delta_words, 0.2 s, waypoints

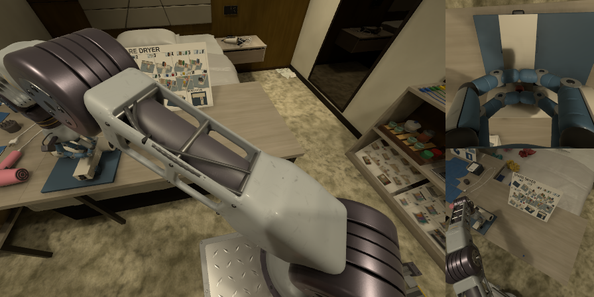R -500 482 369, 1 100 1, -98 1 -18, 0, tips 19 -7 131, 18 7 131, -18 6 131, -18 -7 131. Base. Camera 560, 0 78 63, 100 0 0

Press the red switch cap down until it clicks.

R right 1 down 13 near 1 tipaway 0t500502498i500496497m500494497r500505498 B500500500
